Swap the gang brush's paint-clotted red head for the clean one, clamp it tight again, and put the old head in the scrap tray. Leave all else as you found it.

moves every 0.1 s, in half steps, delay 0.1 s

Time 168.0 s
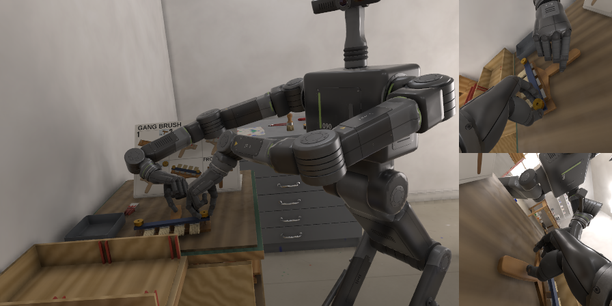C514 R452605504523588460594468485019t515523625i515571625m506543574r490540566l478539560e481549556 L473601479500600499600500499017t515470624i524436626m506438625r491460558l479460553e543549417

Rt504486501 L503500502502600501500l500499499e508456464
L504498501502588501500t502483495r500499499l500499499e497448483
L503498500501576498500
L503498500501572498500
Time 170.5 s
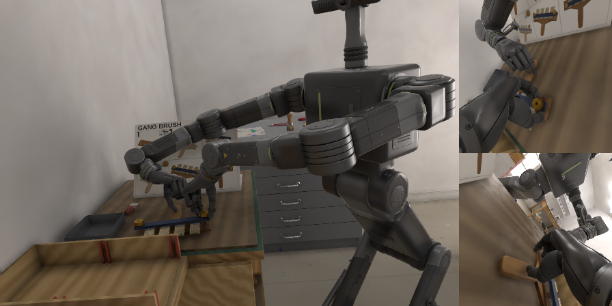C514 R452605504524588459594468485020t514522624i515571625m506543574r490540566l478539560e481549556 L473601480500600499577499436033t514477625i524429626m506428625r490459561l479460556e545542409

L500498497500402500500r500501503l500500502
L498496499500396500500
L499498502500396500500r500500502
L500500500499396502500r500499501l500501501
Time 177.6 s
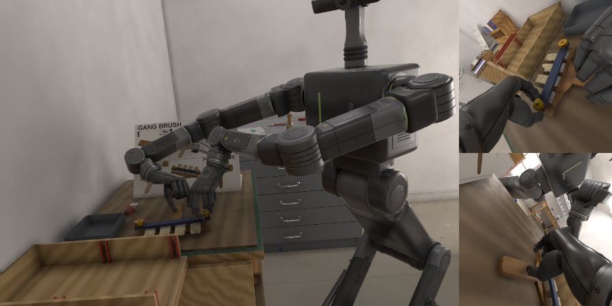C514 R452605504523588459594468485019t514523625i515571625m506543574r490540566l478539560e481549556 L473601480500600500559500581025t515473625i524434626m507433625r490460566l478461560e538550439

Lt500500499i500502499m500505500
Lm500505500
Lt501495499i499504499m500501499
Lt501488498i499507499m500503498r500500498l501499498
Rt503485501 Lt501485497i499508498m499505497r500500497
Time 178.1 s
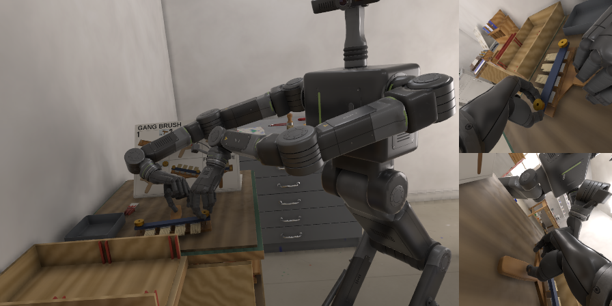C514 R452605504523588460594468485019t515523624i515571625m506543574r490540566l478539560e481549556 L473601480500600500559500581021t515472624i524436626m507437625r490460566l478461560e538550439

Lt501487497l501499497
L501498498500522500500t501487497m500506498r500500497
L501498498500560500500i498508497r500500497l500500498
L501498498500592500500t501487496r500500497l500500498e515490410
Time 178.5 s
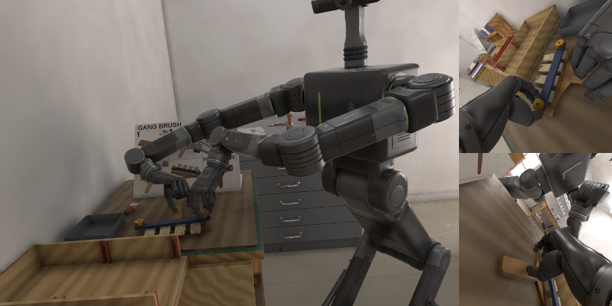C514 R452605504523588459594468485019t514523624i515571625m506543574r490540566l478539560e481549556 L473601480500600499567500574019t515471624i524436626m506438625r490460562l479460557e538550437

L501498498500602500500t500488497m500505498r500500497l500500498
Rt503485500 L501498498500602500500t500487496i499509498l500499498e524486414
L502498501502602501500t500486496i499510498m500506498r500499497l500499498
L502498501503606500500t500484495i498511497m500507497l500499498
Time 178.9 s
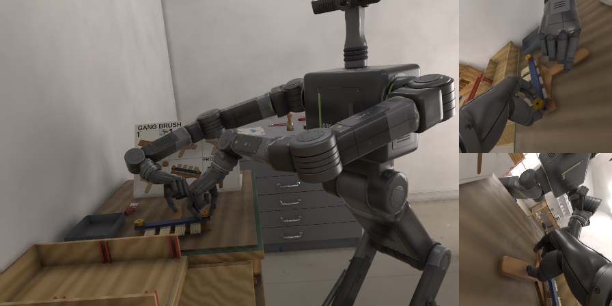C514 R452605504523588460594468485019t514523624i515571625m506543574r490540566l478539560e481549556 L473601480500600499599500512019t515470624i524435626m506437625r490460559l479460554e542548419

L503500500501604498500i498512496m500508497l500499498e517474451
L504500501503596500500r499499499l500499498e504448471
Rt503486502 L503498500503582500500e498454489
L503498500502574501500
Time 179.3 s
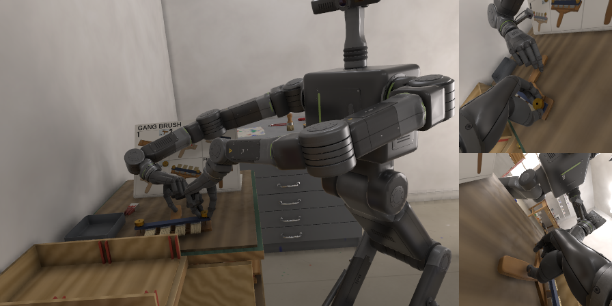C514 R452605504524588460593468485019t514523623i515571625m506543574r490540566l478539560e481549556 L473601480500600499583500445018t514469624i525436626m506437625r490458557l478458551e545542409

L503498500500574500500t502485496r500499499
L503498500501574498500
L503498500501576498500
Rt504486502 L506498499501582498500
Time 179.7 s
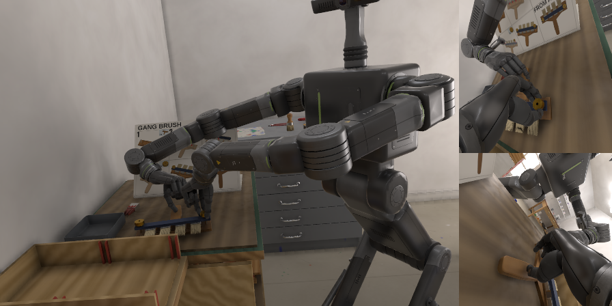C514 R452605504524588459594468485019t514523624i515571625m506543574r490540566l478539560e481549556 L473601480499600500545500411018t514470624i525436626m507437625r490457556l478458551e545544411

L506498499500590497500
L506498499500568497500
L506498499501534498500
hold
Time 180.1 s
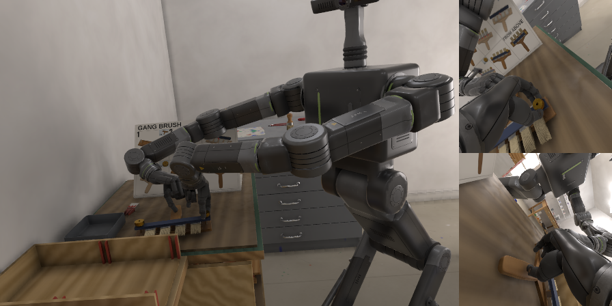C514 R452605504524588459594468485018t514524624i515571625m506543574r490540566l478539560e481549556 L472601480499600500496500400018t514470624i525436625m507437625r490457556l478458551e540547426

Rt504484501 L507498497t503484495
hold
Lt502490497i498507498m500506498
L507498500500498497500t500498500i500502500m500501500
L507498500500484497500t500501500i500499500m500499500
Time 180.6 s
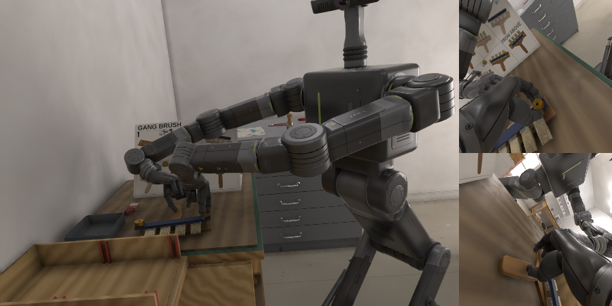C514 R452605504524588459594468485019t514523624i515571625m506543574r490540566l478539560e481549556 L473601480499600501494501400019t514470624i525436626m507437625r490457556l478458551e539547427

L507500497500450497500t500501500i500499500m500499500e520500438
L507500497498422499500t501501500i500498500m500498500
L506498499501414498500t501502500i500497500m500498500
L503498500501418498500t501506500i500494499m500495499r500501502l500501501
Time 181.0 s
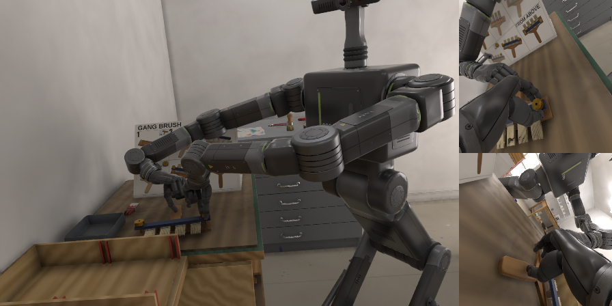C514 R452605504523588460594468485019t515523624i515571625m506543574r490540566l478539560e481549556 L473601480499600499531500405023t514472625i525434626m507433626r490457556l478458551e543546417

L502500501501422498500i499495500m500495499r500503503l501503503
Rt504486502 L503500502500426500500i499497500r500502506l500501504e507476480
L503498502502426501500i499500500m500499500r500501504l500501503e507512490
L502498501502422501500r500500503l500499504e505532503
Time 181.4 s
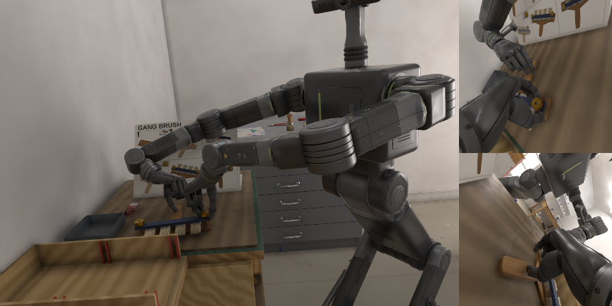C514 R452605504524588459594468485019t515523624i515571625m506543574r490540566l478539560e481549556 L474602480500600499576500435034t514477624i524428626m507428625r490460560l478460554e545541409

L500498497500414500500m500501500r500500502l501501504
L498496499500408500500r500500502l501501504
L497498500500402500500r500500502
L500500500500400500500r500500502e473512566
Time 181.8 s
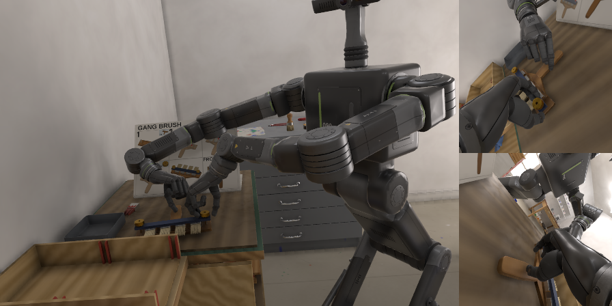C514 R452605504523588459594468485019t515523625i515571625m506543574r490540566l478539560e481549556 L474601480500600500600500490033t514478624i524429625m507429625r490460563l479461559e545546412

Rt503485501 L500500500500398500500r500500502
L501500498498396499500
L501498498498394499500e476506603
L501498498498410499500
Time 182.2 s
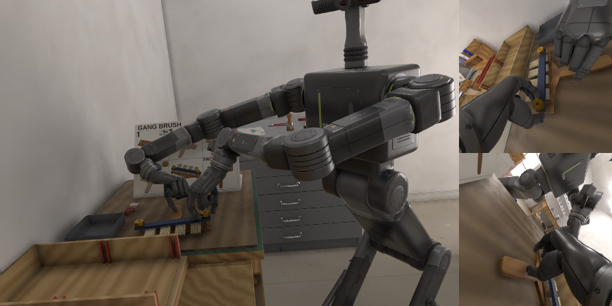C514 R452605504523588459594468485019t514523625i515571625m506543574r490540566l478539560e481549556 L473601480500600501581500558033t514478624i524429625m507429625r490460566l479461560e540549426

L503500500498448499500
hold
hold
hold
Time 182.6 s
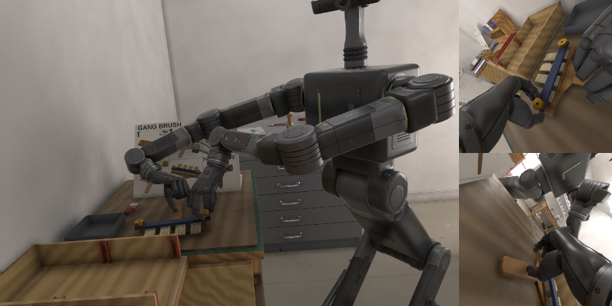C514 R452605504523588459594468485019t514523624i515571625m506543574r490540566l478539560e481549556 L474602480500600500559500581033t514478624i524429625m507429625r490460566l479461560e538550438

Lt501498500i500502500m500501500
Rt504485500 L500498500t501495500i500505500m500505500
Lt500495500i500505500
Lt500495500i500505500m500505500
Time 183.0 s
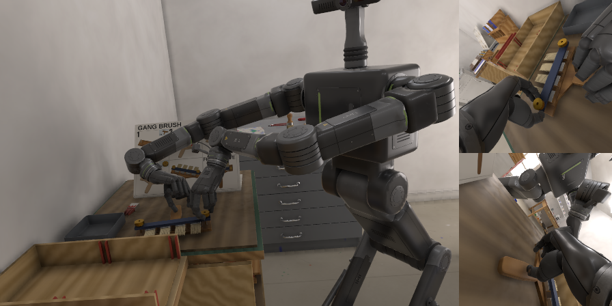C514 R452605504523588460594468485019t514523624i515571625m506543574r490540566l478539560e481549556 L474601480500600500559500581027t515474624i524432625m507432625r490460566l479461560e538549438

Lt500495500i500505500m500505500
Lt500495500i500500499m500505500
Lt500501500i500499500m500505500
Rt504486502 Lt500498499i500503499m500501499
Lt501491497i499507499m500503498r500500499l500500499
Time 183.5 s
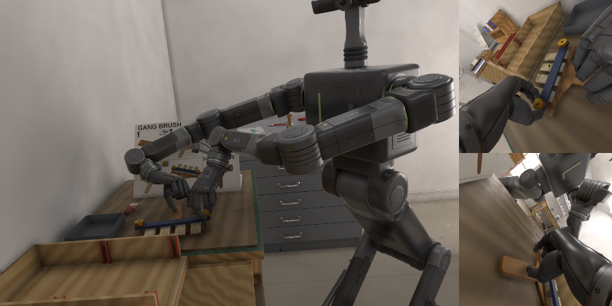C514 R452605504524588460594468485020t514522623i515571625m506543574r490540566l478539560e481549556 L474601480500600500559500581021t515471625i524433625m507438626r490460566l479461560e538549438

Rt504487502 Lt501486496i499508498m499505497r500500497l501500497
L501498498500502500500
L501498498500532500500r500500497l501500497
L500498497500572500500i499508498r500500497l501500497
L501498498500598500500t501486496m500505498
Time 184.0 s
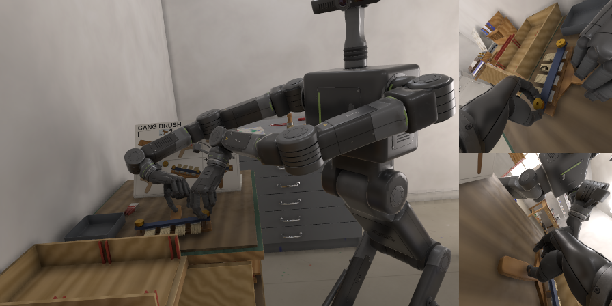C514 R452605504523588459594468485019t514523624i515571625m506543574r490540566l478539560e481549556 L473602480500600500565500576018t515470624i524435625m506438624r490460562l479461557e538549436

L501498498500602500500r500500497l500500498e523486409
L502498501502602501500t501485496i498509498m500506498l500500498
L502498501503604500500t501484495i498510497r500499498e525484427
L503498502501604498500i498511497r500499498l500499498
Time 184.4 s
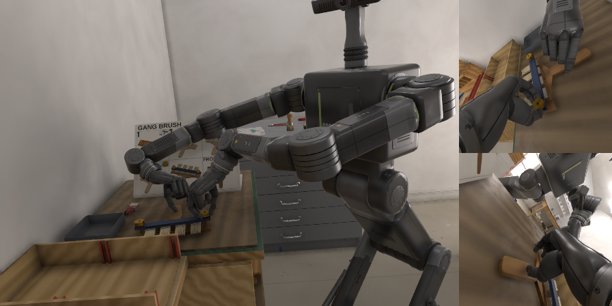C514 R452605504523588460594468485019t515523624i515571625m506543574r490540566l478539560e481549556 L473602480500600499599500516017t515469624i524435626m506438625r490460559l479461554e542547418

L503500502500604500500m500507497e514468459
L503498502502594501500r499499499e502448477
L503498500502582501500
L504498501503574500500r499499499l500499499
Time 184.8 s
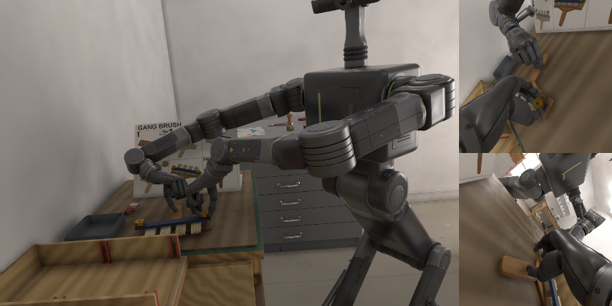C514 R452605504524588460594468485019t515523624i515571625m506543574r490540566l478539560e481549556 L473602480500600499585500447017t515469624i523434626m506438625r490459557l479460552e545540409

L504498501501574498500
L504498501501576498500
L504498501500580497500r500498499l500499500
L504498501500586497500e473514576
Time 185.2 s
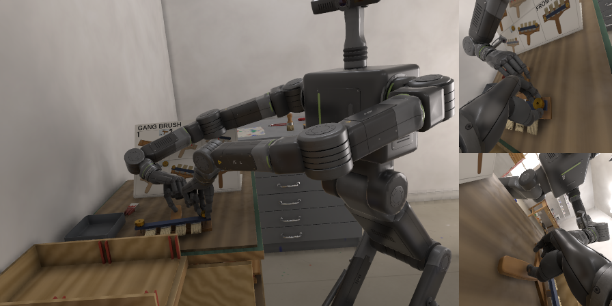C514 R452605504524588460594468485018t515524624i515571625m506543574r490540566l478539560e481549556 L473602480499600500547500412017t515468624i523434626m506438625r490459556l478459551e544545411

L506498502500586497500
L507498500501558498500
hold
Rt504485502 L508498499
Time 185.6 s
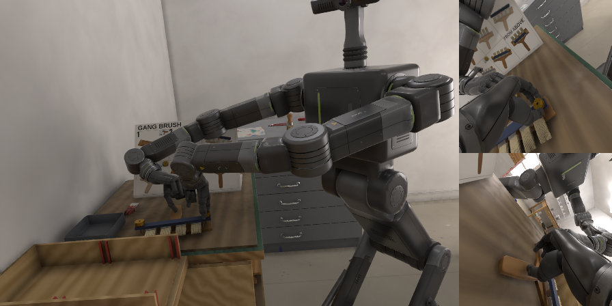C514 R452605504524588459594468485018t514524624i515571625m506543574r490540566l478539560e481549556 L472602480499600501497500400017t516469624i523434626m506439625r490457556l478458551e539546426

L508498499498502499500t499485495
hold
Rt504484501
L507498500500500497500t500492498i500506498m500503499
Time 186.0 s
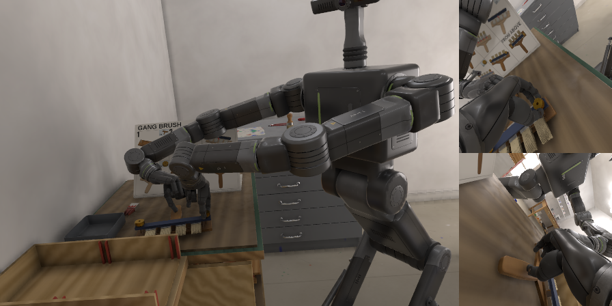C514 R452605504524588460594468485018t514524624i515571625m506543574r490540566l478539560e481549556 L473602480498600501494501400017t515469624i523434626m506439625r490457556l478458551e539546427

L509498501500498497500t501500500i500500501m500501500
L509500501500478497500t500501500i500499500m500499500
Rt504484501 L509500501500444497500t500501500i500498500m500498500e522500435
L507500500500422497500t500501500i500497500m500498500e529490420
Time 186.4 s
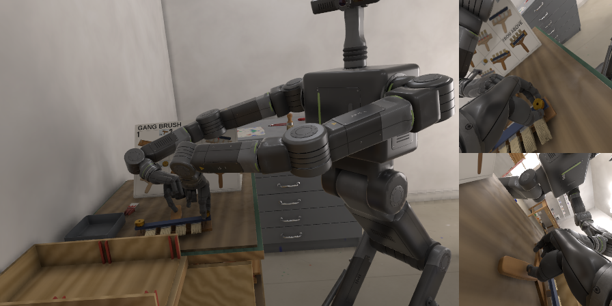C514 R452605504524588460594468485018t514524624i515571625m506543574r490540566l478539560e481549556 L473601480499600500500500400020t515471624i523433626m505438625r490457556l478458551e540547425

L507498500501418498500t501502500i500497500m500497500
Rt503484501 L504500501501420498500t501506500i500496500m500494500r500502504l501502502
L503500502501422498500t500505500i500498499m501494499l500501503
L502500501500426500500m501495499r500502507l501502506e506480482
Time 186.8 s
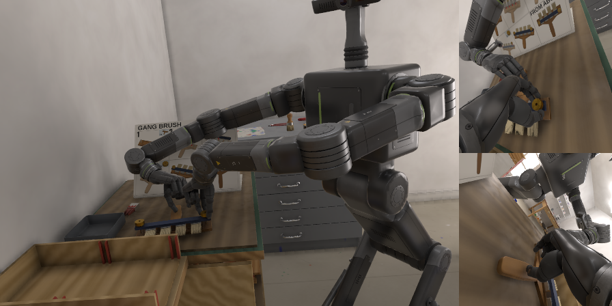C514 R452605504523588460594468485020t515522624i515571625m506543574r490540566l478539560e481549556 L474602480500600500553500415028t516474624i523430626m505432625r490458557l478459552e545543411

Rt503485501 L502498501500424500500m501499500l500500504e506520495
L500498500500418500500r500500504l500500502e504544508
L500496497502434501500r500500502l500500502
L498498499502466501500r500500502
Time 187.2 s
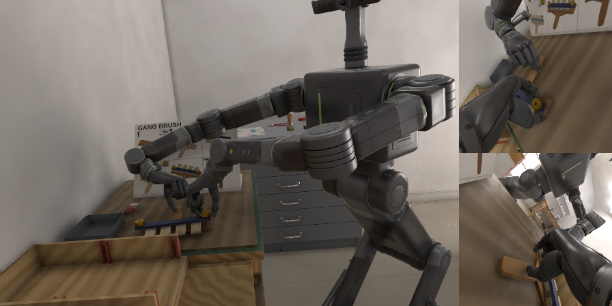C514 R452605504524588460594468485019t514523624i515571625m506543574r490540566l478539560e481549556 L474602480500600499589500455033t515477624i523429625m507429625r490460563l478460557e546544409

Lr500500502
Ll501500501
hold
Lt500497500i500503500m500503500l501501501
L501498498t500495500i500504500m500505500
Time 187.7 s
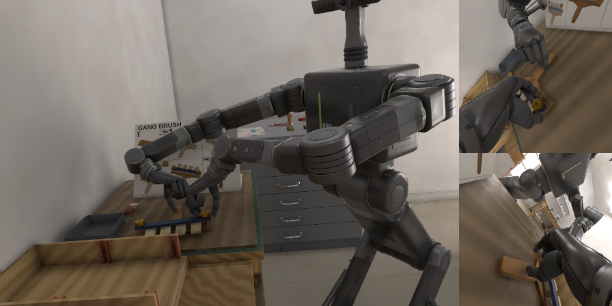C514 R452605504524588460594468485019t514523624i515571625m506543574r490540566l478539560e481549556 L474602480500600500595500468033t515477624i523429625m507429625r490460566l479460559e546546410

Rt504485501 Li500504500
Lt500496500i500504500m500505500
Rt504486501 Lt500496500i500504500m500505500
Lt500496500i500504500m499500500
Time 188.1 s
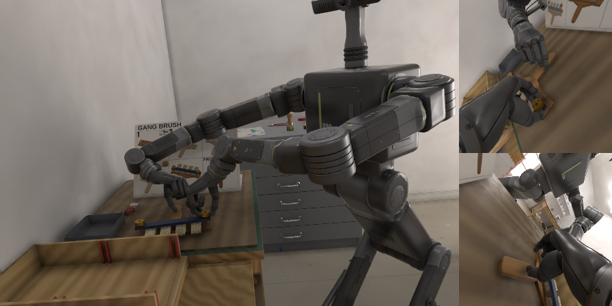C514 R452605504524588459594468485019t514523624i515571625m506543574r490540566l478539560e481549556 L474601480500600500595500468023t515472624i523434625m507433625r490460566l479461560e546546410

Lt499500500i500501500m500501500
Lt500491498i499504499m500506498r500500499l500500499
Lt501484495i499507498m500510497r500500497l500500497
Lt501484494i499508497m499510496l501500497
L501500498500508500500t501484494i499509497m499510496r500500497
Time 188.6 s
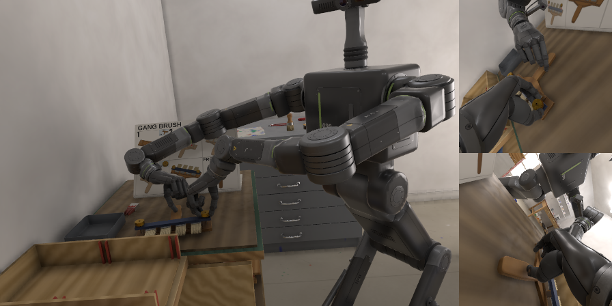C514 R452605504524588459594468485019t514523624i515571625m506543574r490540566l478539560e481549556 L474601480500600500595500468018t516469624i523436625m507435626r490460564l479461558e546546410

L503500500500538500500t501484495r500500497l501499497
L503498500500568500500i499508498e503488490
Rt504486502 L503498500500580500500t500483495i499509498m500510497r500500497l500500498
L503498500500580500500t498481494i499511497m500511496r500500497l500500498
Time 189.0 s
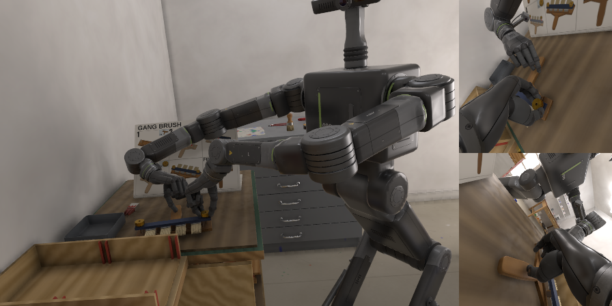C514 R452605504524588460594468485019t515523624i515571625m506543574r490540566l478539560e481549556 L474602480500600500580500440018t518469624i524435625m506436625r490460561l479460554e546545409

L503498500500580500500t497479492i498513496m500512495l500500498
L503500500502584501500t497478492r500499498l500499498e484518540
L503500500500586500500r500499498
L503500500500588500500t496478492l500499499
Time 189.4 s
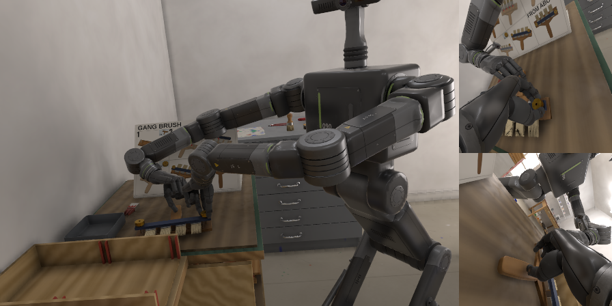C514 R452605504523588460594468485018t515524624i515571625m506543574r490540566l478539560e481549556 L473602480500600500536500407017t519468624i523435625m506437625r490459558l479460552e544547413

Rt503485501 L504498501500576500500
Rt503484501 L506498502502544501500t494478492r499499499l500499499
L506498502500516500500
Lt492477491m501509496r500498499
